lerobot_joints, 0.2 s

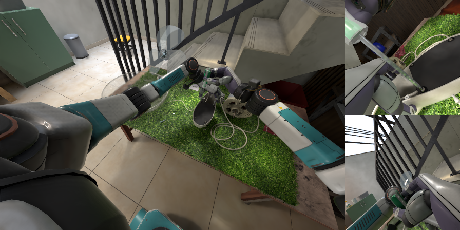R joints 70 21 -68 81 -35 17 165, 623 159 274, -26 95 -18, 91 31 27, 15, tips 16 31 122, 21 61 123, 4 60 122, -13 59 119, -27 59 108. L joints 62 24 -33 61 82 -72 -75, 697 131 94, 20 -15 -97, -13 97 -18, 71, tips 15 -6 122, 21 -96 121, 3 -88 123, -12 -87 119, -28 -88 105. Torso joints 185. Camera 174 42 544, 53 35 -77, 55 -84 0
{"right_j1.pos": 70.3, "right_j2.pos": 21.4, "right_j3.pos": -68.5, "right_j4.pos": 81.3, "right_j5.pos": -35.0, "right_j6.pos": 16.9, "right_j7.pos": 164.9, "right_grip.pos": 16, "right_thumb_x.pos": 16.0, "right_thumb_y.pos": 30.6, "right_thumb_z.pos": 121.5, "right_index_x.pos": 21.2, "right_index_y.pos": 61.2, "right_index_z.pos": 122.5, "right_middle_x.pos": 4.2, "right_middle_y.pos": 60.1, "right_middle_z.pos": 122.4, "right_ring_x.pos": -12.7, "right_ring_y.pos": 59.4, "right_ring_z.pos": 118.9, "right_little_x.pos": -27.4, "right_little_y.pos": 58.6, "right_little_z.pos": 107.6, "left_j1.pos": 62.1, "left_j2.pos": 24.2, "left_j3.pos": -33.1, "left_j4.pos": 60.9, "left_j5.pos": 81.6, "left_j6.pos": -71.5, "left_j7.pos": -75.5, "left_grip.pos": 76, "left_thumb_x.pos": 15.0, "left_thumb_y.pos": -6.0, "left_thumb_z.pos": 122.1, "left_index_x.pos": 20.6, "left_index_y.pos": -95.6, "left_index_z.pos": 121.3, "left_middle_x.pos": 3.5, "left_middle_y.pos": -88.3, "left_middle_z.pos": 123.4, "left_ring_x.pos": -12.5, "left_ring_y.pos": -86.5, "left_ring_z.pos": 119.4, "left_little_x.pos": -27.6, "left_little_y.pos": -88.0, "left_little_z.pos": 104.6, "t1.pos": 185.1}

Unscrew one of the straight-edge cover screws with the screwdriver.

{"right_j1.pos": 73.7, "right_j2.pos": 16.9, "right_j3.pos": -67.8, "right_j4.pos": 68.5, "right_j5.pos": -32.9, "right_j6.pos": 36.1, "right_j7.pos": 162.0, "right_grip.pos": 0, "right_thumb_x.pos": 14.5, "right_thumb_y.pos": 57.7, "right_thumb_z.pos": 109.4, "right_index_x.pos": 20.8, "right_index_y.pos": 45.1, "right_index_z.pos": 117.5, "right_middle_x.pos": 4.5, "right_middle_y.pos": 56.7, "right_middle_z.pos": 121.4, "right_ring_x.pos": -12.4, "right_ring_y.pos": 57.5, "right_ring_z.pos": 118.2, "right_little_x.pos": -27.4, "right_little_y.pos": 58.6, "right_little_z.pos": 107.6, "left_j1.pos": 62.1, "left_j2.pos": 24.1, "left_j3.pos": -33.1, "left_j4.pos": 60.7, "left_j5.pos": 81.6, "left_j6.pos": -71.5, "left_j7.pos": -75.4, "left_grip.pos": 60, "left_thumb_x.pos": 16.8, "left_thumb_y.pos": -21.1, "left_thumb_z.pos": 121.1, "left_index_x.pos": 21.6, "left_index_y.pos": -90.6, "left_index_z.pos": 122.3, "left_middle_x.pos": 3.8, "left_middle_y.pos": -81.3, "left_middle_z.pos": 122.9, "left_ring_x.pos": -13.4, "left_ring_y.pos": -84.5, "left_ring_z.pos": 119.4, "left_little_x.pos": -27.6, "left_little_y.pos": -88.1, "left_little_z.pos": 104.9, "t1.pos": 184.7}
